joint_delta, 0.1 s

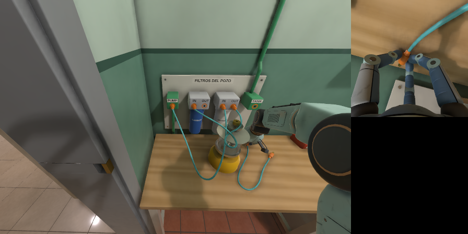R joints 17 18 90 4 35 -91, 601 -176 17, 36 -13 -92, 30 95 -2, 12, tips 0 -25 146, 4 3 145, -9 6 147. Torso joints 21. Base. Camera 111 213 523, 82 3 -57, 4 -100 0

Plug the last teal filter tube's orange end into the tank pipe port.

R524508489517505476488t500504498i497495497m501500500 B500500500
